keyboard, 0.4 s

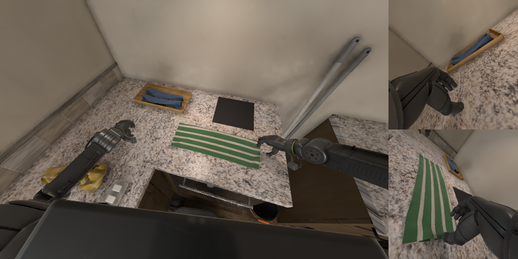R 325 549 277, -7 99 10, -59 -12 80, 38, tips 12 14 104, 18 65 105, 3 65 105, -10 65 102, -23 67 92. L -318 545 382, -3 96 29, 10 29 -95, 34, tips 12 -16 104, 18 -63 105, 3 -63 105, -11 -63 102, -23 -65 92. Base. Head 6 54. Camera 1543, 0 81 58, 100 0 0

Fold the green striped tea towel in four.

R> a1 f18 w3 k2 q14 l2 x1
